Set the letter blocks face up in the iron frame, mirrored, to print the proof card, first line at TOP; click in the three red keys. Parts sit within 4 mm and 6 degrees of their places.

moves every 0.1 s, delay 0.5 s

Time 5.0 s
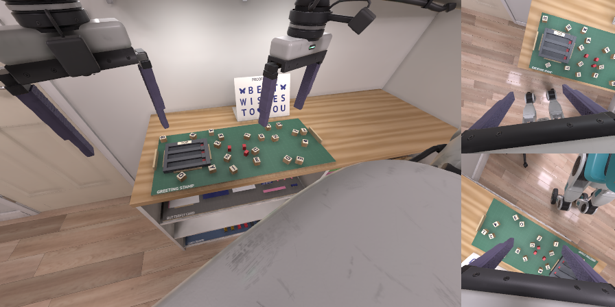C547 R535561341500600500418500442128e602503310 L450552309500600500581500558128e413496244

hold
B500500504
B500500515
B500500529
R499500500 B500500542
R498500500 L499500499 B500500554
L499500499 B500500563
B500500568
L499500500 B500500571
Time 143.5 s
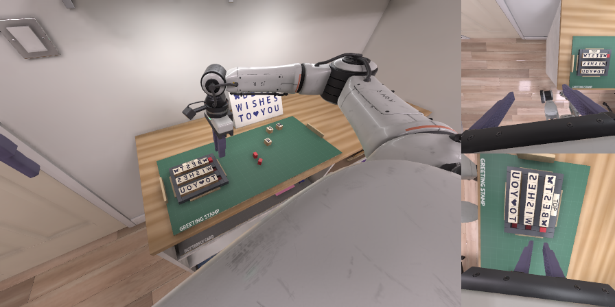C547 R495608351499600500458499591026e572537337 L406552277500600500581500558128e386502207

R523509505500501499500
R514511503500501499500
R507510501
R502506500
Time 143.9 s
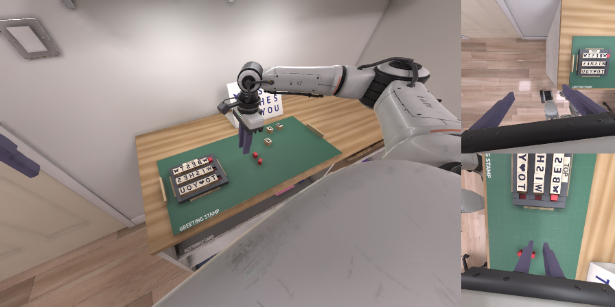C547 R517608355499600500463500593026e590537329 L406552277500600500581500558128e386502207

hold
hold
hold
hold
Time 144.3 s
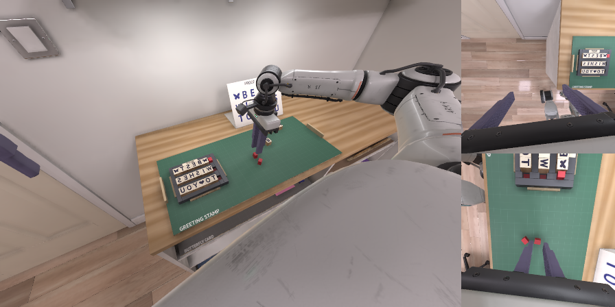C547 R526612357500600500465500593026e595538326 L406552277500600500581500558128e386502207

R500507500500501500500
R500514500
R500512500500501500500
R499506500500501500484
R500503499
hold
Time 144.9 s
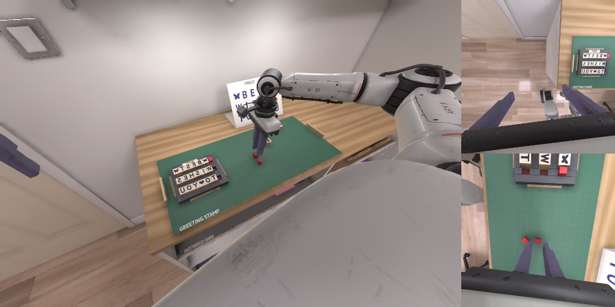C547 R526613357500600500465500594026e595538327 L406552277500600500581500558128e386502207

hold
hold
hold
R500496500
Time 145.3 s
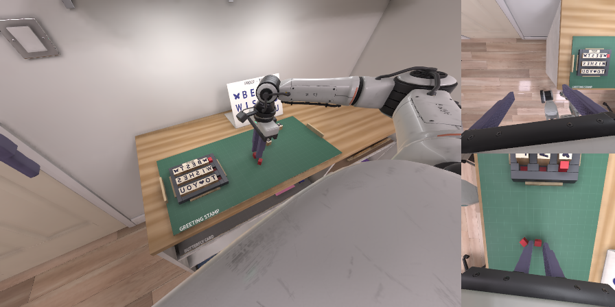C547 R526617357500600500466500594026e594539327 L406552277500600500581500558128e386502207

R500479500
R497463499e500489501
R481472492500498500500e488491509
R463491483499496500500e474497516
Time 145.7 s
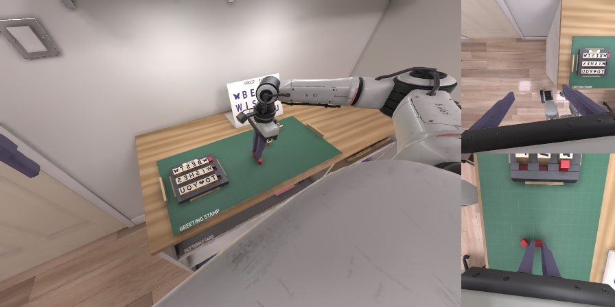C547 R526618357500600500466500594017e594539327 L406552277500600500581500558128e386502207

R448500477499496499500e461499521
R440500473500495500500e451498520
R441500473500495501500e450500518
R447501476500496501500e453501513
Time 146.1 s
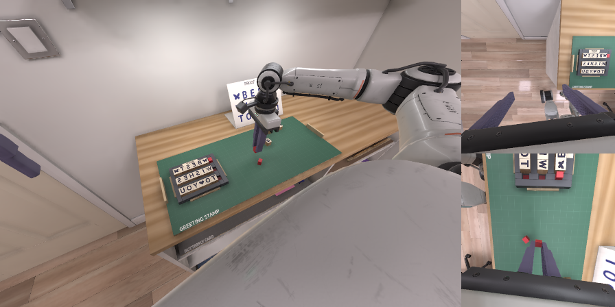C547 R523607356500600500465499594017e593537328 L406552277500600500581500558128e386502207

R461504482500497501500e464502508
R475506488500497501500e477502504
R488504494
hold
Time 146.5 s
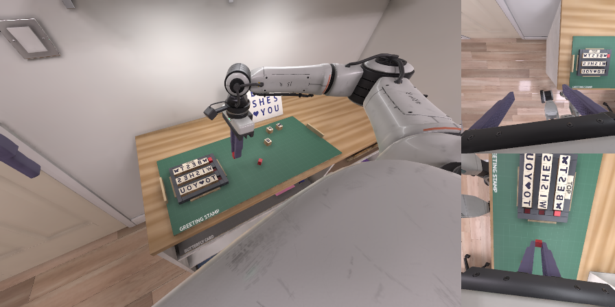C547 R499607344501600500458500591017e573536337 L406552277500600500581500558128e386502207

R500501500
hold
hold
hold
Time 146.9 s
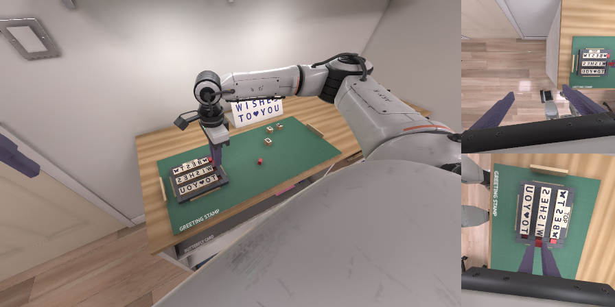C547 R486608338500600500455500589017e561536339 L406552277500600500581500558128e386502207

R500508500
R500515500
R500516500
R499513500
R500512500
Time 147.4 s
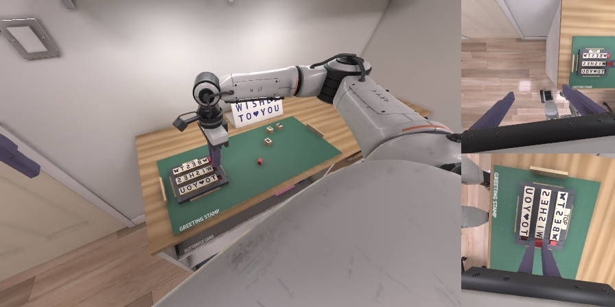C547 R486609338500600500455500589017e561537339 L406552277500600500581500558128e386502207

R500512500
R500510500
R500510500
R500504500
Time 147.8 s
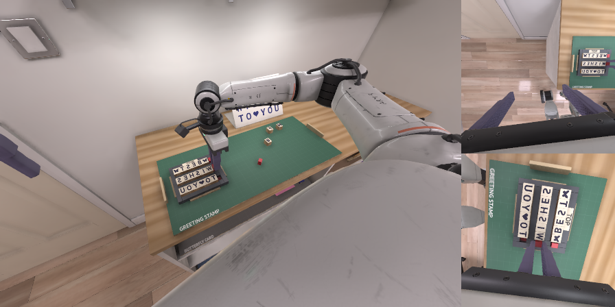C547 R486615338500600500455500589017e561539339 L406552277500600500581500558128e386502207

R500499500
R500497500
hold
hold
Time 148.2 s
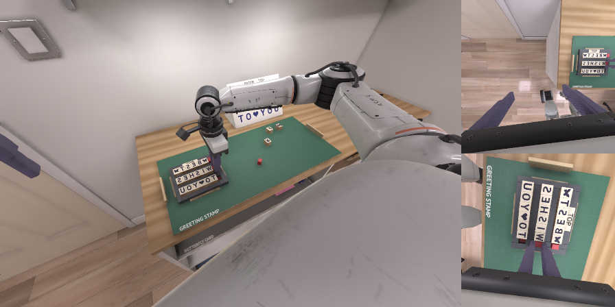C547 R486616339500600500455500589017e560540339 L406552277500600500581500558128e386502207

hold
R500500500
hold
hold
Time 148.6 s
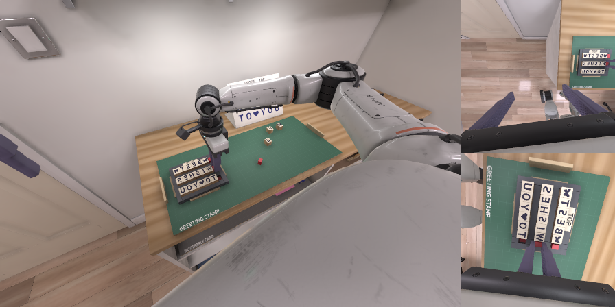C547 R486616338500600500455500589017e561540339 L406552277500600500581500558128e386502207

hold
R500500500500500500515
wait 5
R500499500
R500488500
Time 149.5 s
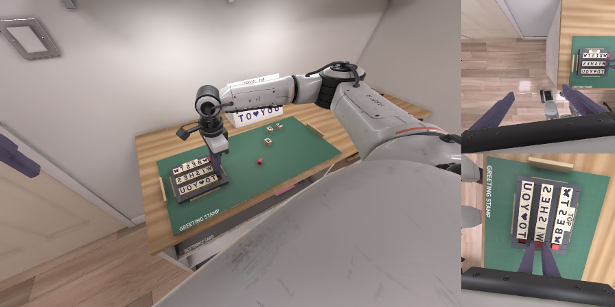C547 R486616339500600500455500589017e561540339 L406552277500600500581500558128e386502207

R501474500500501500500
R512478502500507500500
R528492505500515500500
R541499508500523500500
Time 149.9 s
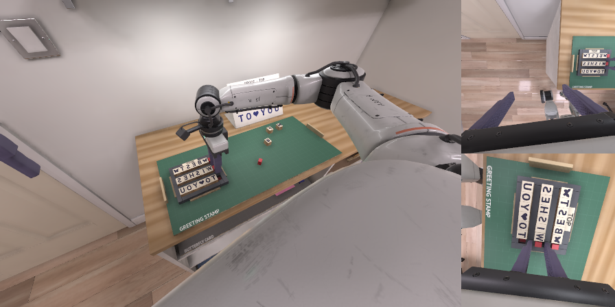C547 R486616339500600500455500589032e561540339 L406552277500600500581500558128e386502207

R548500510499527500500
R550500510499529499500
R551500509500529499500
R549501509500527499500
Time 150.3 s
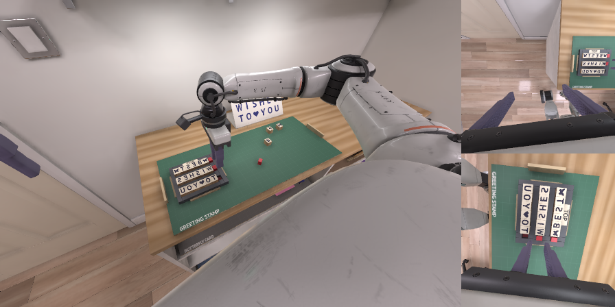C547 R492608340500600500465500594032e567537338 L406552277500600500581500558128e386502207

R545501509500525499500
R534507507500519499500
R523515504500513500500
R512513502500507500500
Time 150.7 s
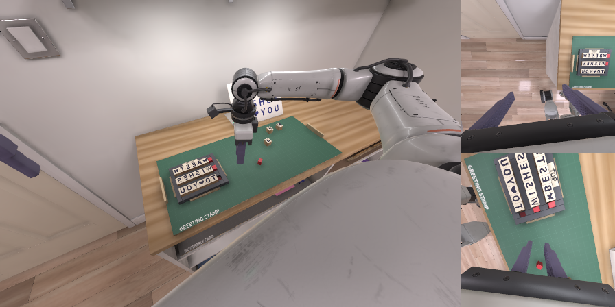C547 R514608344500600500508500600032e588537331 L406552277500600500581500558128e386502207

R504506501
hold
R500500500
hold
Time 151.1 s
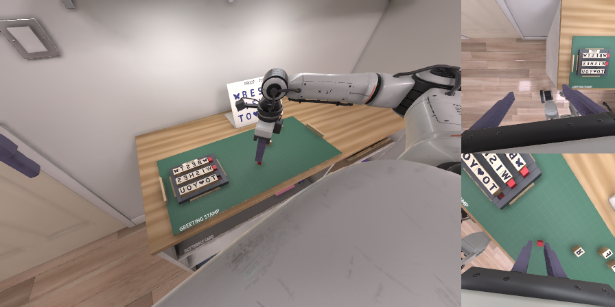C547 R529611347500600500538500593032e600538323 L406552277500600500581500558128e386502207

hold
R500507500500501500500
R500514500
R500512500
R500506500500500500478
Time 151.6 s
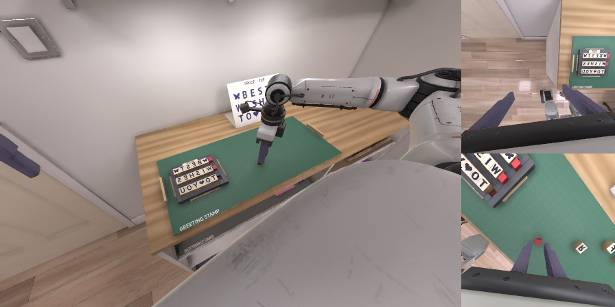C547 R530613347500600500539500592032e601538322 L406552277500600500581500558128e386502207

R500503500
hold
hold
hold
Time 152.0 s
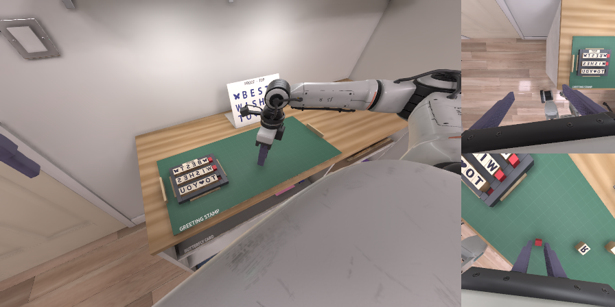C547 R530617347500600500540500592032e600539322 L406552277500600500581500558128e386502207

hold
R500496500
R500478500
R497463499500498500500
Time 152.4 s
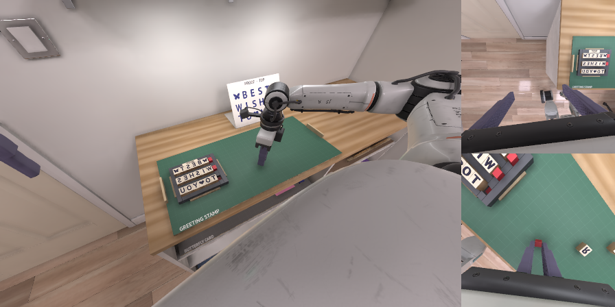C547 R530618347500600500540500592017e600539322 L406552277500600500581500558128e386502207

R481473491500489500500e488492510
R463491483500477499500e473495521
R450499477500468499500e459499527
R443500473499463500500e451501527
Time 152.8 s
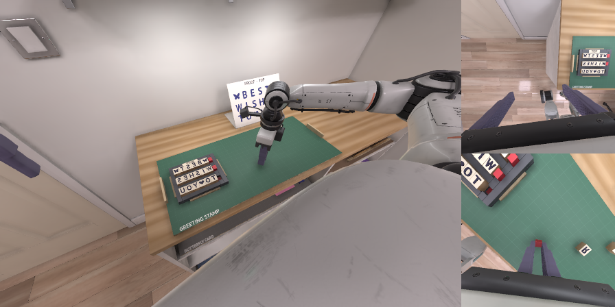C547 R530614347500600500540500592017e601538322 L406552277500600500581500558128e386502207

R443500473499463501500e448500524
R448501476500467501500e450499517
R461504482500475501500
R476506489500484501500
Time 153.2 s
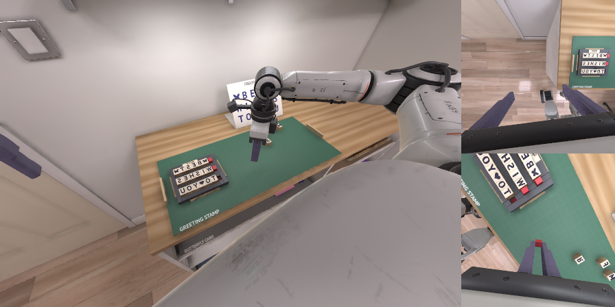C547 R516607341501600500510500600017e590537329 L406552277500600500581500558128e386502207

R489505494499492501500
R496502498
hold
hold
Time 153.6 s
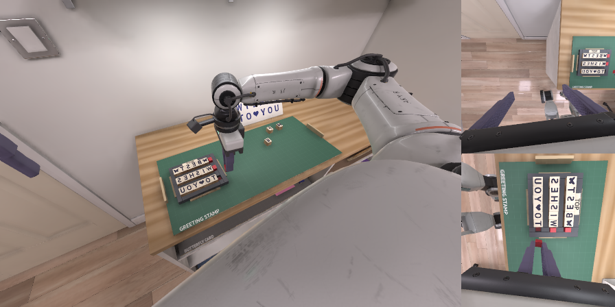C547 R494607330501600500461500592017e568536338 L406552277500600500581500558128e386502207

hold
R501508500
R501515500501500500500
R500515500
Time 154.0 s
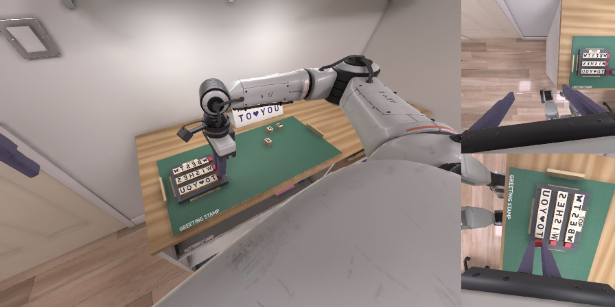C547 R491609329500600499455501589017e565537338 L406552277500600500581500558128e386502207

R500513500
R500513500
R500512500
R500510500
hold
